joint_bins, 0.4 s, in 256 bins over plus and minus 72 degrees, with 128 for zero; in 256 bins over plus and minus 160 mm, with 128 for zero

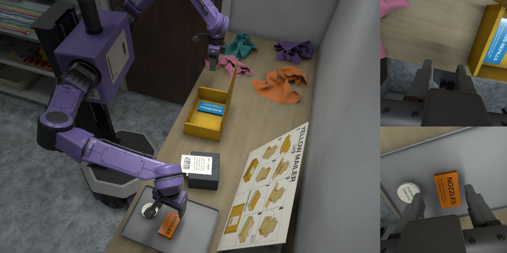R joints 142 66 23 78 -39 -93 -51, 499 -542 884, 0 1 -100, 98 -22 0, 67. L joints 139 24 40 95 -21 -81 61, 519 148 947, 0 0 -100, -6 -100 0, 40. Torso joints 652. Base. Camera 634 -915 1766, -13 63 -76, 98 22 1

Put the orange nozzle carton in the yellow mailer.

122 128 128 123 128 132 121 182 128 128 128 128 128 128 128 108 128 128 128 128
